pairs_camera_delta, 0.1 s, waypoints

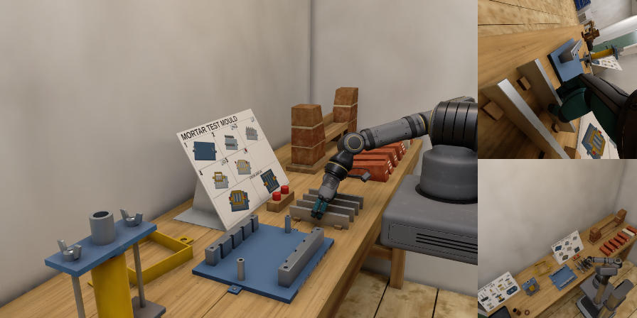R 223 156 1134, -26 86 44, -50 27 -82, 5, tips 14 32 101, 19 49 103, 4 49 101. Base. Camera 508, -4 -96 -29

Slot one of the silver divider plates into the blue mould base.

position x=-7 y=-49 z=-22 rotation rx=+0.0 ry=+0.1 rz=+0.1 grip=-5 thumb thumb_x=+2 thumb_y=+17 thumb_z=-8 index index_x=-1 index_y=-8 index_z=-3 middle middle_x=+0 middle_y=-7 middle_z=-4 | base forward=+0 left=+1 turn_left=+0.0
